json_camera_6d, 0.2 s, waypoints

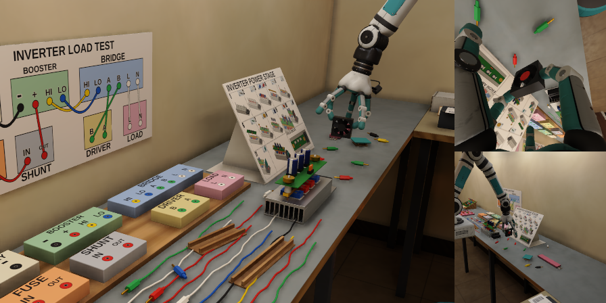R 354 -96 1593, -31 93 21, -34 10 -93, 158, tips 0 -110 135, 36 -11 148, 64 89 135, -64 88 135, -35 -11 147. Base. Camera 523, 5 -95 -30
{"arm": {"position": [0.354, -0.096, 1.593], "rotation": [0.889, 0.359, -0.285, -0.340, 0.101, -0.935], "gripper": 0.158, "thumb": [0.000, -0.110, 0.135], "index": [0.036, -0.011, 0.148], "middle": [0.064, 0.089, 0.135], "ring": [-0.064, 0.088, 0.135], "little": [-0.035, -0.011, 0.147]}, "base": [0.000, 0.000, 0.000]}

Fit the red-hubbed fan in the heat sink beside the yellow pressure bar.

{"arm": {"position": [0.353, -0.096, 1.593], "rotation": [0.889, 0.358, -0.285, -0.341, 0.101, -0.935], "gripper": 0.158, "thumb": [0.000, -0.110, 0.135], "index": [0.014, -0.009, 0.140], "middle": [0.064, 0.089, 0.135], "ring": [-0.064, 0.088, 0.135], "little": [-0.013, -0.010, 0.139]}, "base": [-0.032, 0.005, 0.000]}
